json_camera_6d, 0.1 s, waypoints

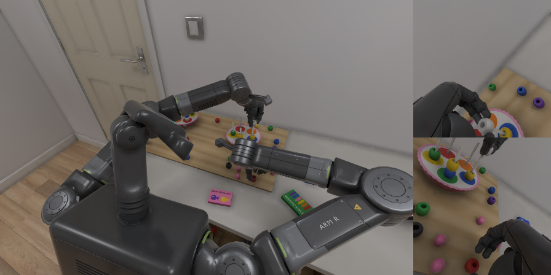R 173 135 756, 6 77 63, 66 -51 56, 29, tips 15 25 124, 23 69 126, 6 69 125, -10 40 66, -22 39 60. L 193 -63 847, 6 77 64, -66 51 -55, 19, tips 15 -29 125, 24 -63 126, 6 -63 126, -10 -41 62, -22 -40 56. Base. Camera 1403, -7 -77 -64
{"right": {"position": [0.173, 0.135, 0.756], "rotation": [-0.752, -0.381, 0.538, 0.656, -0.511, 0.555], "gripper": 0.029, "thumb": [0.015, 0.025, 0.124], "index": [0.023, 0.069, 0.126], "middle": [0.006, 0.069, 0.125], "ring": [-0.010, 0.040, 0.066], "little": [-0.022, 0.039, 0.060]}, "left": {"position": [0.193, -0.063, 0.847], "rotation": [0.750, 0.384, -0.539, -0.659, 0.512, -0.551], "gripper": 0.019, "thumb": [0.015, -0.029, 0.125], "index": [0.024, -0.063, 0.126], "middle": [0.006, -0.063, 0.126], "ring": [-0.010, -0.041, 0.062], "little": [-0.022, -0.040, 0.056]}, "base": [0.000, 0.000, 0.000]}

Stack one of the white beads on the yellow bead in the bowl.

{"right": {"position": [0.175, 0.149, 0.768], "rotation": [-0.747, -0.386, 0.542, 0.662, -0.509, 0.550], "gripper": 0.030, "thumb": [0.015, 0.025, 0.124], "index": [0.023, 0.069, 0.126], "middle": [0.006, 0.068, 0.125], "ring": [-0.010, 0.039, 0.066], "little": [-0.022, 0.039, 0.060]}, "left": {"position": [0.195, -0.044, 0.863], "rotation": [0.755, 0.380, -0.535, -0.653, 0.515, -0.555], "gripper": 0.018, "thumb": [0.015, -0.031, 0.124], "index": [0.023, -0.063, 0.125], "middle": [0.006, -0.063, 0.125], "ring": [-0.010, -0.041, 0.063], "little": [-0.022, -0.040, 0.058]}, "base": [0.000, -0.001, 0.000]}
